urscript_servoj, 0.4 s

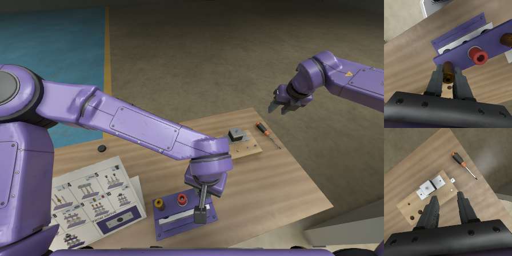R joints 146 58 39 106 77 83 23, 546 -331 313, 34 -6 -94, -17 -98 0, 38. L joints 119 14 81 125 87 87 -122, 265 -33 246, 0 0 -100, 37 93 0, 23. Torso joints 750. Base. Head 0 50. Camera 127 0 701, 64 0 -77, 0 -100 0
servoj([2.5445, 1.0157, 0.6894, 1.8459, 1.3406, 1.4453, 0.4071]) # right
rq_move(151) # right
servoj([2.0741, 0.2368, 1.4109, 2.1748, 1.5267, 1.5193, -2.1314]) # left
rq_move(192) # left
set_torso([0.750])
set_base([0.000, 0.000, 0.0000])
set_head([-0.0010, 0.8720])

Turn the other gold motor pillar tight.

servoj([2.0742, 0.2352, 1.4116, 2.1762, 1.5267, 1.5186, -2.1569]) # left
rq_move(220) # left
set_base([0.000, 0.000, -0.0004])
